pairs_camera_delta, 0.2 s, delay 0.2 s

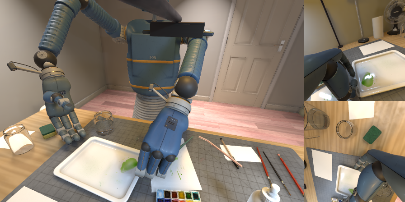R -310 84 530, 71 49 -50, -22 83 51, 135, tips 27 -6 198, 37 155 199, 7 156 200, -22 156 194. L -29 225 485, -34 86 39, 23 -32 92, 2, tips 30 -55 176, 33 -96 178, 11 -70 120, -18 -65 106. Camera 445, 2 -89 -45

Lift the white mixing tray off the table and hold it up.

R: position x=+0 y=+9 z=+5 rotation rx=+0.0 ry=+0.1 rz=+0.0 thumb thumb_x=+0 thumb_y=-1 thumb_z=+0 index index_x=+0 index_y=+0 index_z=+0 middle middle_x=+0 middle_y=+0 middle_z=+0 ring ring_x=+0 ring_y=+0 ring_z=+0 | L: position x=+2 y=+14 z=+8 rotation rx=-0.2 ry=+0.0 rz=-0.1 grip=+1 thumb thumb_x=+0 thumb_y=+0 thumb_z=+0 index index_x=+0 index_y=+0 index_z=+0 middle middle_x=+0 middle_y=+0 middle_z=+0 ring ring_x=+0 ring_y=+0 ring_z=+0
